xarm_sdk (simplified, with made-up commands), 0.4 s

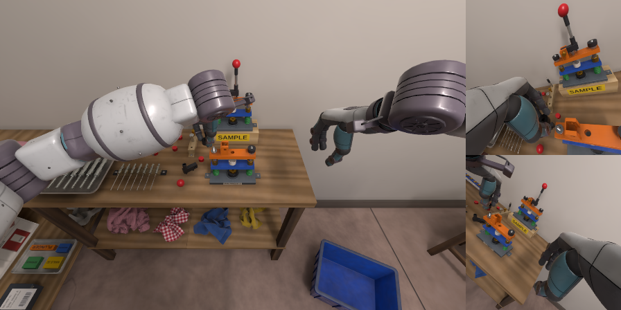R 586 -250 246, 0 0 -100, 99 17 0, 37, tips 21 30 153, 33 87 154, 9 87 155. L 705 86 194, 4 2 -100, -86 -50 -4, 17, tips 21 -36 153, 34 -72 154, 8 -76 154. Base. Head 0 46. Camera 214 -1 621, 69 0 -72, 0 -100 0
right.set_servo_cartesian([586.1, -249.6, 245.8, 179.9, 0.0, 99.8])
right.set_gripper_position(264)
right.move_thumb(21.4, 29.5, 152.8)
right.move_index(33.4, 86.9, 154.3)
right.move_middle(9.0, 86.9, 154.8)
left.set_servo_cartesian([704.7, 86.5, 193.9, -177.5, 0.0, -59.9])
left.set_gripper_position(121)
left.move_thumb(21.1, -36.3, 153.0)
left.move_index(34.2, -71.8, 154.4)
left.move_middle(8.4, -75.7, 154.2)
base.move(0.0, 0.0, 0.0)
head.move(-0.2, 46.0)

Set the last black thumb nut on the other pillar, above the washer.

right.set_servo_cartesian([585.8, -249.5, 245.0, 179.9, -0.1, 99.7])
right.set_gripper_position(265)
right.move_thumb(21.6, 29.2, 152.8)
right.move_middle(9.0, 86.9, 154.9)
left.set_servo_cartesian([699.7, 64.2, 190.9, -177.7, 0.1, -60.0])
left.set_gripper_position(15)
left.move_thumb(23.0, -53.0, 148.5)
left.move_index(32.6, -64.3, 151.8)
left.move_middle(8.0, -67.8, 151.2)
